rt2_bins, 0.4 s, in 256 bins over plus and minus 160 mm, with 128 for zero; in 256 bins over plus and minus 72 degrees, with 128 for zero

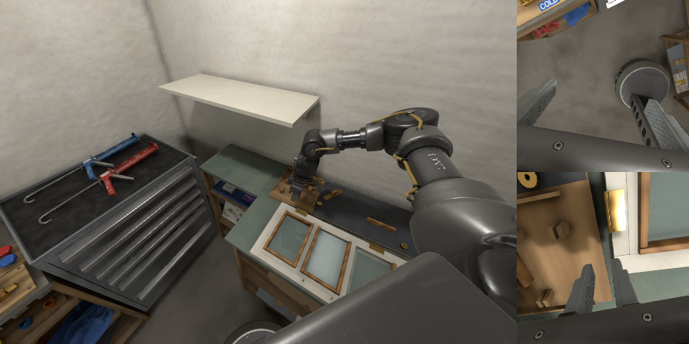R 525 -352 80, 8 5 -100, -67 74 -1, 22. L 374 510 357, 0 0 -100, 0 -100 0, 110. Base. Head -21 43. Camera 128 -29 681, 68 -26 -68, -36 -93 0

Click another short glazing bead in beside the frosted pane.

0 181 60 130 132 126 128 204 128 128 128 128 128 128 0 128 128 128 128 128
